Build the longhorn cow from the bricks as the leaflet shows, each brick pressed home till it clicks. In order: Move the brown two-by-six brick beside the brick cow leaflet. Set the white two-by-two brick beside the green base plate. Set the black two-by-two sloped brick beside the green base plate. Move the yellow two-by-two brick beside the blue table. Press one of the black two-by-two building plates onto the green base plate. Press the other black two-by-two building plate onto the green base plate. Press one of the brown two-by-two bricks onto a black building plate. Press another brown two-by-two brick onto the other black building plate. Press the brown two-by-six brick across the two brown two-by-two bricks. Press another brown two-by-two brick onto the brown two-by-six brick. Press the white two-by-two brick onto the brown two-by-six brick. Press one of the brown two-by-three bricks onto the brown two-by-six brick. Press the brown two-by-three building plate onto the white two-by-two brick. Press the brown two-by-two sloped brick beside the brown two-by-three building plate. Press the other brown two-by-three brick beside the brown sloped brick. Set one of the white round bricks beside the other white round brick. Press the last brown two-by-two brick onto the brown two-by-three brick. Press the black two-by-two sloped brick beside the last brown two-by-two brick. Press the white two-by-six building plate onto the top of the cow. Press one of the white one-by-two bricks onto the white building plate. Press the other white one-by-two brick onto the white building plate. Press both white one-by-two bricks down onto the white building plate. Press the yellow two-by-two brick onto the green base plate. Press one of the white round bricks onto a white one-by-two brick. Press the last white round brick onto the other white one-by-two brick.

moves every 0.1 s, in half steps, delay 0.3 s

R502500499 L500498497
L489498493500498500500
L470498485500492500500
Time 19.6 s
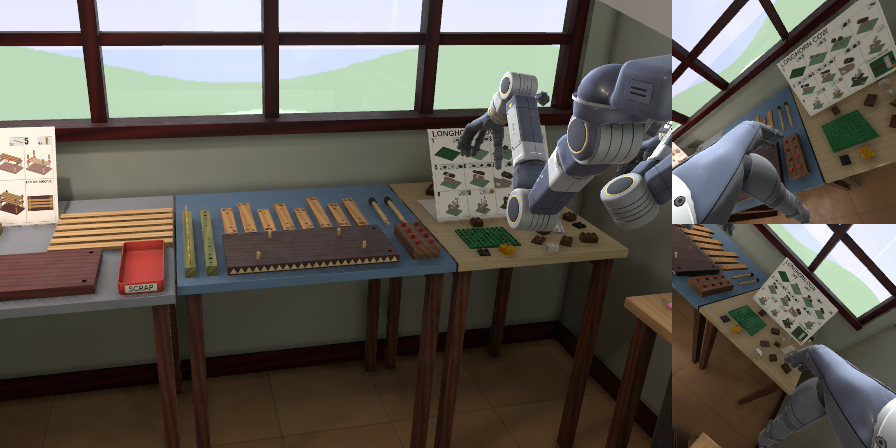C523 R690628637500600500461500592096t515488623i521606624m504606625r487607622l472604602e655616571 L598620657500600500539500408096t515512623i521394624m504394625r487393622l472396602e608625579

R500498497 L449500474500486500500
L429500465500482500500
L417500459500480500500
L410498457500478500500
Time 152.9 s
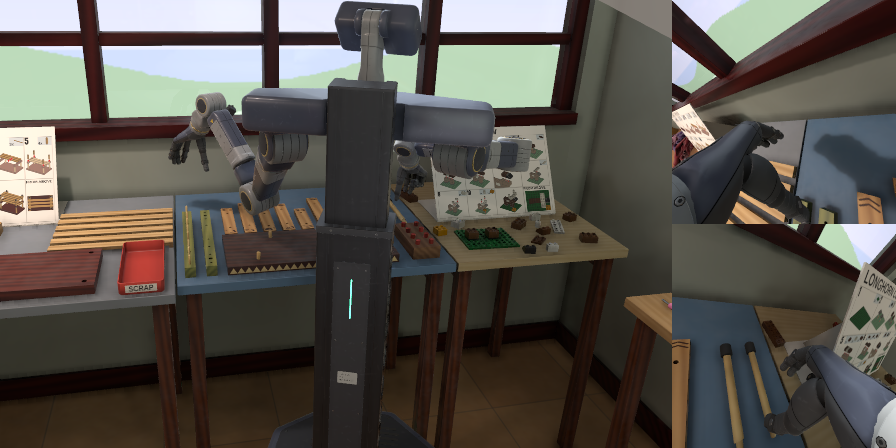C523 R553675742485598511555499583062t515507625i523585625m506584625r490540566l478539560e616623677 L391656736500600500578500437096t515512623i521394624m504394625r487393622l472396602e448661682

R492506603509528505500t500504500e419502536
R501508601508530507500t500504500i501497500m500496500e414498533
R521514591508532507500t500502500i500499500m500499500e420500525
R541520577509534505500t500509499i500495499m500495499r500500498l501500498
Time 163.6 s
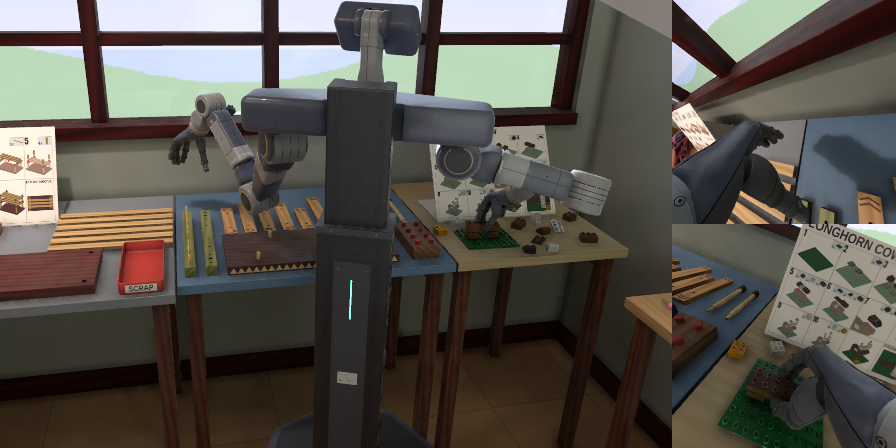C523 R614685699468595495482499598025t516527623i524567625m506568623r490543556l478542551e644622601 L391656736500600500578500437096t515512623i521394624m504394625r487393622l472396602e448661683

R500508497
R500500497t502526490i498487496m500489496
Rt501509498i499495499m500496499
Rt500499500i500501500m500501500
Rt500498500i500502500m500502500
Rt500497500i500503500m500503500
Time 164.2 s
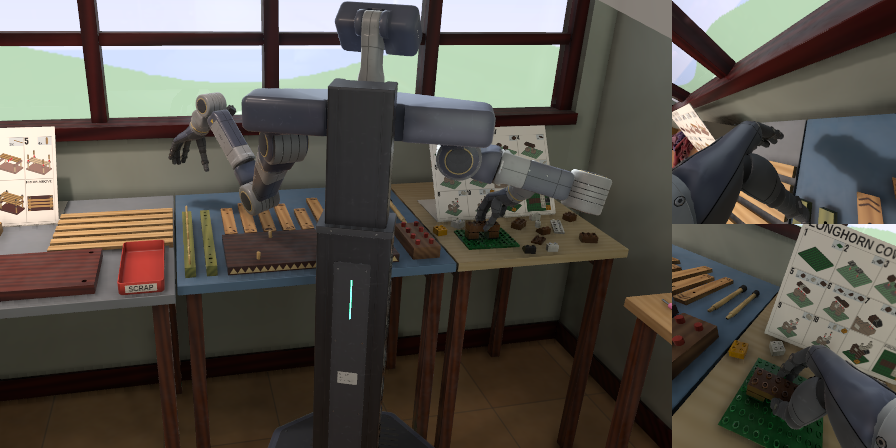C523 R614685699468595495482500598026t516527623i523568625m507568624r490543556l478542551e644622601 L391656736500600500578500437096t515512623i521394624m504394625r487393622l472396602e448661683

R499500498
R499496498
R499482498t500497500r500499504l500500502
R500468497t500499500i500501500m500502501r500497510l501497509
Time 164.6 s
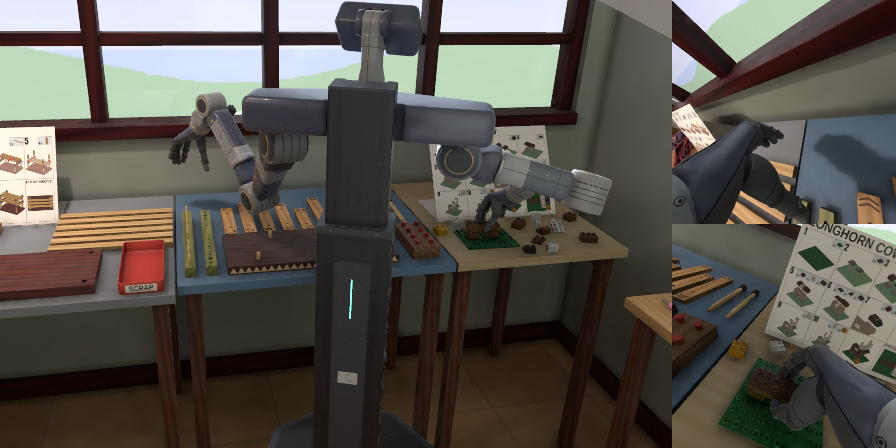C523 R614685699468595495482500598033t515524624i523571625m506571624r490543556l478542551e644622601 L391656736500600500578500437096t515512623i521394624m504394625r487393622l472396602e448661683

R500470497t500504500i500499500m500500501r500498509l501498508
R499482498t500502501i500498500m500499501
R499492498t500500501i500501500m500500501
R500494500t500509498i500495499m500495498r500500499l500500499
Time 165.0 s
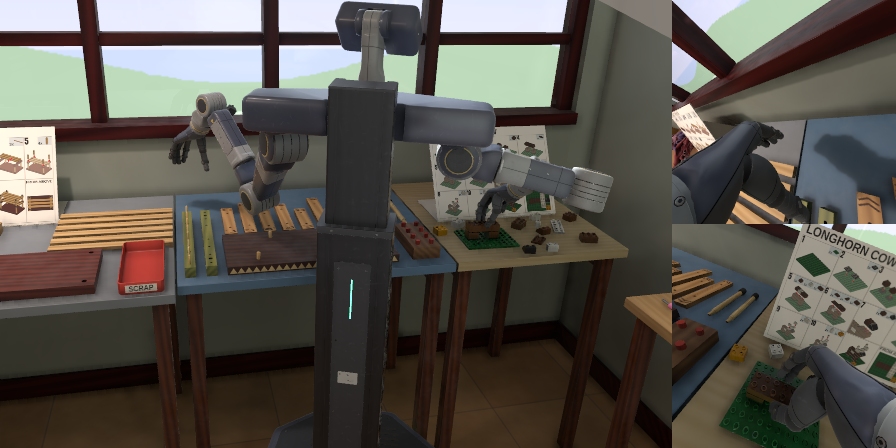C523 R614680699468595495482500598034t515523624i523572625m506573625r490540564l479539558e644619600 L391656736500600500578500437096t515512623i521394624m504394625r487393622l472396602e448661683

R500496500498498501500t500503500i500498500m500497500r500500501l500499500
R499498498t500503500i500497500m500496500
Rt500500501i500498501m500497501r500500501l500500501
R499498498501500502500t500502501i500497501m500496501
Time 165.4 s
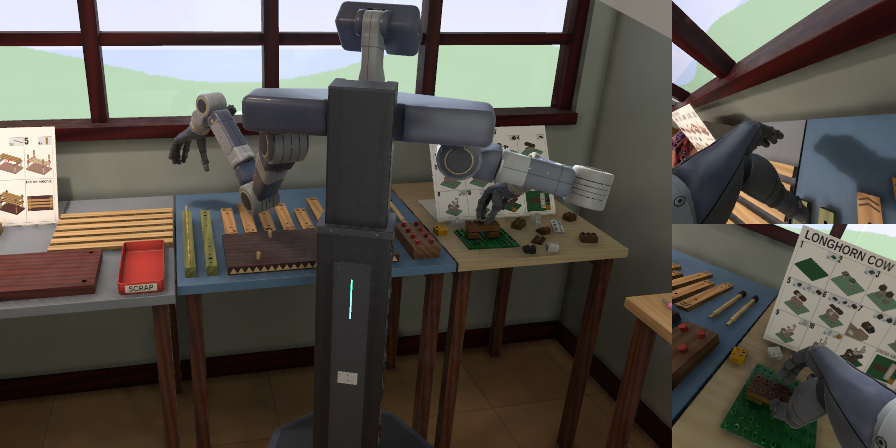C523 R614679699468594494482500598024t515529623i523568624m506569624r490540565l479539559e645619600 L391656736500600500578500437096t515512623i521394624m504394625r487393622l472396602e448661683

R499498498t500503500i500496500m500495500
Rt500504500i500495500m500495500
R499498498498498501500t500505500i500495500m500494500
Ri500495500
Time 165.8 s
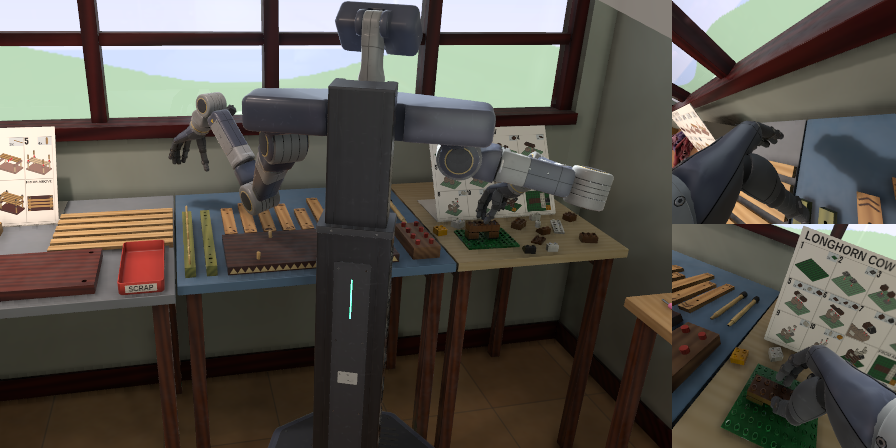C523 R614678699467594494482500598020t515530625i523565626m506565626r490540566l479539560e645619600 L391656736500600500578500437096t515512623i521394624m504394625r487393622l472396602e448661683

R499502498t500505498i500497499m500497498r500500499l500500499
R498506497t501514496i499493498m499493497r500500497l500500498
R499508498t501518493i499491497m499491496l501500497
R499510498t501515494m499492497r500500497
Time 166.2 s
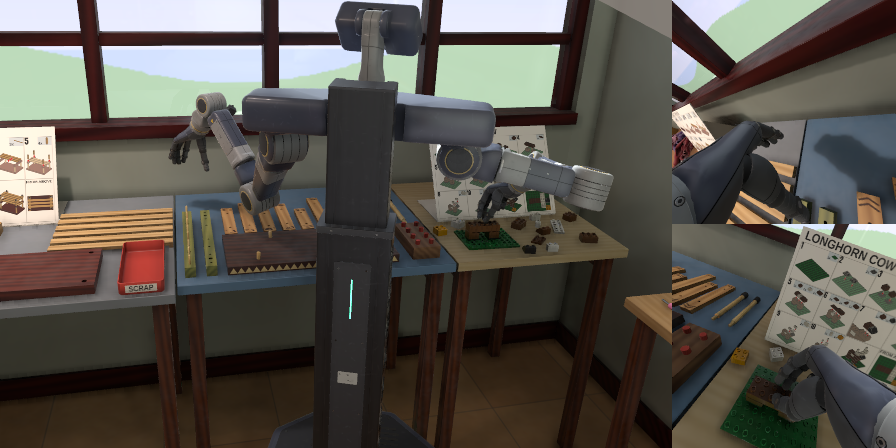C523 R613678699466594493481500598009t516535624i523559625m506559625r490540566l479539560e645619601 L391656736500600500578500437096t515512623i521394624m504394625r487393622l472396602e448661683

R499512498t501506498i499497499m500497499r500500497l501501497e501500504
R500512497t499489504i500504502m501507504r500500502l500500502
R502516496m501509505r500500502l500500502
R501520494t498487504i501502501m501510505r499500503l500499502
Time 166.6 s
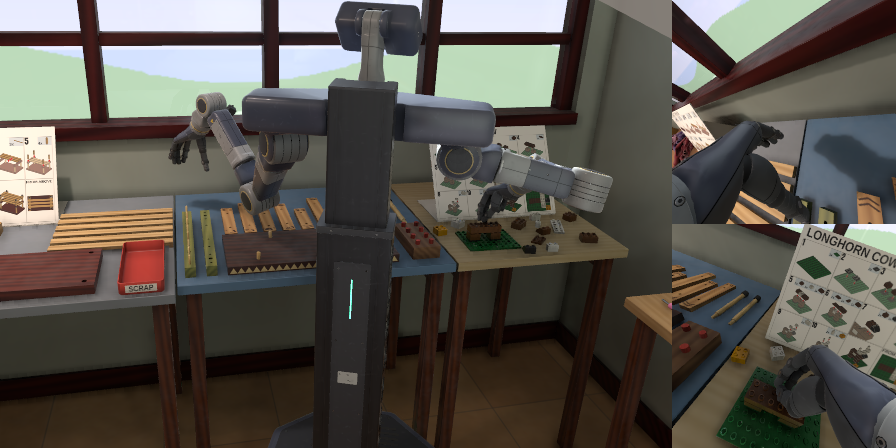C523 R613680699466594494481500598000t516546620i523555624m505552621r490540562l479539556e645620601 L391656736500600500578500437096t515512623i521394624m504394625r487393622l472396602e448660683

R499522496t499492502m501509505r500500502l500500502
R501526494t499492503m501511506
R501528494t499491503m501512506r500500501
Rt498490503m501513507
